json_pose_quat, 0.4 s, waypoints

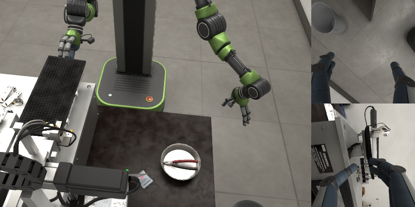R 589 -171 998, 100 1 1, -1 0 100, 27, tips 0 -22 145, 12 22 146, -12 22 146. L 486 576 641, 8 7 -99, -75 -65 -11, 126, tips 0 75 145, 12 -74 147, -12 -74 147. Camera 1324 181 1740, -61 0 -79, -8 99 6
{"right": {"position": [0.589, -0.171, 0.998], "rotation": [0.503, 0.494, 0.499, 0.504], "gripper": 0.027, "thumb": [0.000, -0.022, 0.145], "index": [0.012, 0.022, 0.146], "middle": [-0.012, 0.022, 0.146]}, "left": {"position": [0.486, 0.576, 0.641], "rotation": [0.048, -0.909, 0.413, -0.023], "gripper": 0.126, "thumb": [0.000, 0.075, 0.145], "index": [0.012, -0.074, 0.147], "middle": [-0.012, -0.074, 0.147]}}

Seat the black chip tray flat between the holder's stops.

{"right": {"position": [0.630, -0.172, 0.999], "rotation": [0.469, 0.526, 0.532, 0.470], "gripper": 0.026}}
